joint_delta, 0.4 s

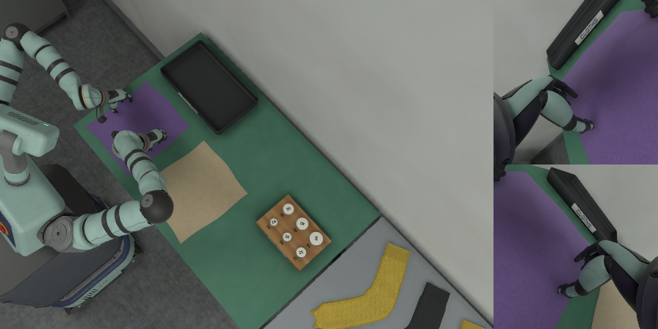R joints 136 62 -108 128 -138 78 -100, 536 -99 15, -1 0 -100, 100 1 -1, 36, tips 13 6 104, 13 73 105, 5 37 62. L joints 120 64 -88 128 90 -94 125, 534 97 15, -1 0 -100, -100 -1 1, 36, tips 13 -6 105, 13 -72 106, 5 -37 63. Torso joints 73. Base. Camera 366 -746 1555, 22 23 -95, 75 -66 1

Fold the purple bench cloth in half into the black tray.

R497499499502495500504499t500500500i500500500m500500499 L496500498502494502502501t500500500i500500500m500500500 B500500500
